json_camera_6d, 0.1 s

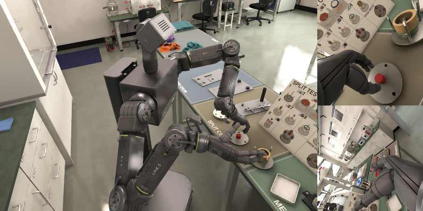R 252 94 578, 91 -34 25, 42 72 -56, 81, tips 13 -10 103, 18 89 104, 3 90 105, -11 90 102, -24 88 86. L 425 136 1084, 9 79 60, -99 4 10, 38, tips 13 -14 105, 20 -65 105, 5 -65 105, -8 -33 55, -18 -33 50. Base. Camera 852, -8 -79 -60
{"right": {"position": [0.252, 0.094, 0.578], "rotation": [-0.012, -0.609, -0.793, 0.419, 0.717, -0.557], "gripper": 0.081, "thumb": [0.013, -0.010, 0.103], "index": [0.018, 0.089, 0.104], "middle": [0.003, 0.090, 0.105], "ring": [-0.011, 0.090, 0.102], "little": [-0.024, 0.088, 0.086]}, "left": {"position": [0.425, 0.136, 1.084], "rotation": [-0.058, 0.606, -0.793, -0.994, 0.035, 0.099], "gripper": 0.038, "thumb": [0.013, -0.014, 0.105], "index": [0.020, -0.065, 0.105], "middle": [0.005, -0.065, 0.105], "ring": [-0.008, -0.033, 0.055], "little": [-0.018, -0.033, 0.050]}, "base": [0.000, 0.000, 0.000]}

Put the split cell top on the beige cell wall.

{"right": {"position": [0.252, 0.094, 0.578], "rotation": [-0.012, -0.610, -0.792, 0.419, 0.716, -0.558], "gripper": 0.081, "thumb": [0.013, -0.010, 0.103], "index": [0.018, 0.089, 0.104], "middle": [0.003, 0.090, 0.105], "ring": [-0.011, 0.090, 0.102], "little": [-0.024, 0.088, 0.086]}, "left": {"position": [0.428, 0.153, 1.097], "rotation": [-0.049, 0.605, -0.795, -0.996, 0.034, 0.087], "gripper": 0.038, "thumb": [0.013, -0.014, 0.105], "index": [0.020, -0.065, 0.105], "middle": [0.005, -0.065, 0.105], "ring": [-0.008, -0.033, 0.055], "little": [-0.018, -0.033, 0.051]}, "base": [0.000, 0.000, 0.000]}
